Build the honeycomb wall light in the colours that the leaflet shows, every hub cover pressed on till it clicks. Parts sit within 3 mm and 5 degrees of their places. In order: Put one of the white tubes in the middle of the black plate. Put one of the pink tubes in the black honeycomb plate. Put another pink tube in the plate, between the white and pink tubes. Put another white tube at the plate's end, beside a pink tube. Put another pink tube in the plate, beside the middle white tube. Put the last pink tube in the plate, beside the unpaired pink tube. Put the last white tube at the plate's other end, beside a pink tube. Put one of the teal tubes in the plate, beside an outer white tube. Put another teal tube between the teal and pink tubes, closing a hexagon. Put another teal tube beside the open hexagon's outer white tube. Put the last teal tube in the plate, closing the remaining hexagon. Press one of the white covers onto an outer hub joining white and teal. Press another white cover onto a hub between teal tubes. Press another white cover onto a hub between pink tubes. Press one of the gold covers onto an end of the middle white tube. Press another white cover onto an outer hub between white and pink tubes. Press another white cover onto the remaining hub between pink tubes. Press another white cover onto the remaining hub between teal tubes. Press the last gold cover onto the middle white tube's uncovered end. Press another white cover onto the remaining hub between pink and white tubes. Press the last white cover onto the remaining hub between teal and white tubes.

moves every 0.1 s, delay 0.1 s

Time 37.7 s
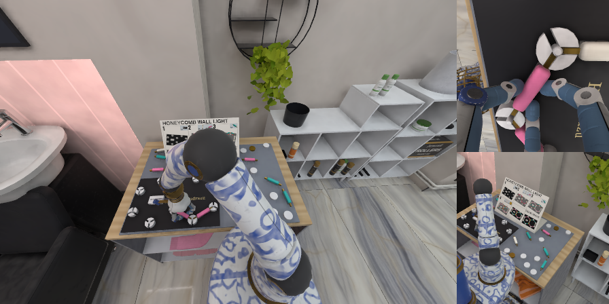C547 R448677318499600495543505590021t500480646i515509645m484509645e492550296 E496547

Rt500502500i500499500m500499500
Rt500499500i501500500m499500500
Ri501501500m499501500
Rt500498499i502501500m498501500
Rt500498499i503501500m497501500
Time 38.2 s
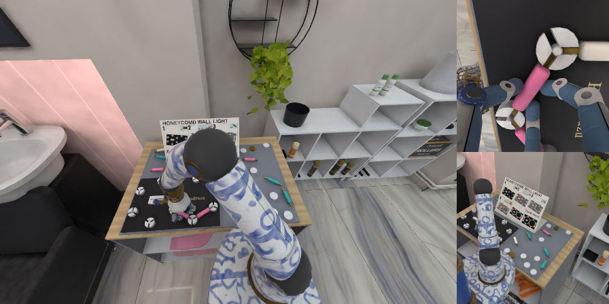C547 R448677317499600495543505590024t500477647i516510646m483510645e492550296 E496547

Rt500494499i507503500m494503500
Rt500495501i507504501m494504501
Rt500496501i506503501m495503501
Ri504502501m497502501
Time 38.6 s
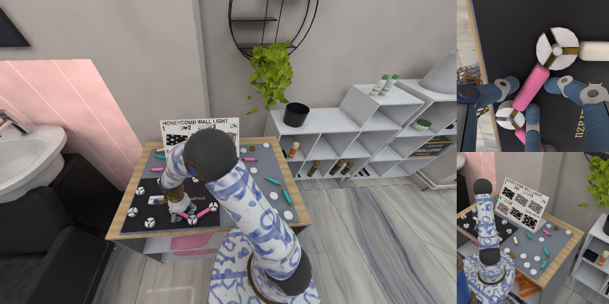C547 R448677317499600495543505590038t500472647i523513646m477513646e492550296 E496547

R500498500
R500490500m498501500
R503482502
R513476507
